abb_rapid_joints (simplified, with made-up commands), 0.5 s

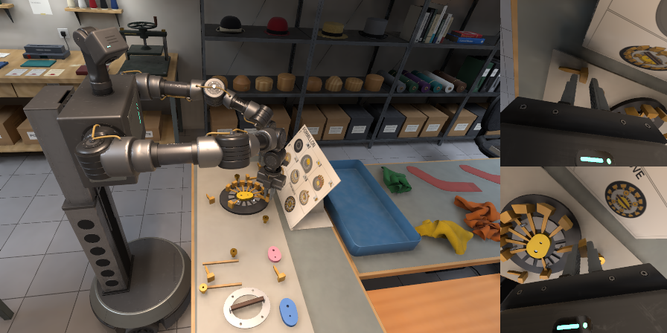R joints 95 10 -113 62 -73 15 -87, 633 -156 94, 0 0 -100, 77 -64 -1, 14. L joints 92 -6 -132 38 -63 34 -33, 673 120 65, 0 0 -100, 10 -99 0, 24. Torso joints 748. Base. Camera 328 -964 904, 20 77 -61, 98 -20 7
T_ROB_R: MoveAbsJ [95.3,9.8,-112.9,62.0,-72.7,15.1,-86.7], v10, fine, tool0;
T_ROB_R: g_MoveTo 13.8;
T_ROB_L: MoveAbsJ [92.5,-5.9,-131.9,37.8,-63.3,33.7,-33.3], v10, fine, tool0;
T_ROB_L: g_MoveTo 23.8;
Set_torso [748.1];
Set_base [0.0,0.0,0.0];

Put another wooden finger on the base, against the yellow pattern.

T_ROB_R: MoveAbsJ [92.6,8.9,-113.9,59.5,-70.5,14.0,-87.4], v60, fine, tool0;
T_ROB_R: g_MoveTo 8.0;
T_ROB_L: MoveAbsJ [92.5,-5.9,-131.8,38.0,-63.4,33.6,-33.2], v10, fine, tool0;
Set_base [0.2,0.0,0.0];
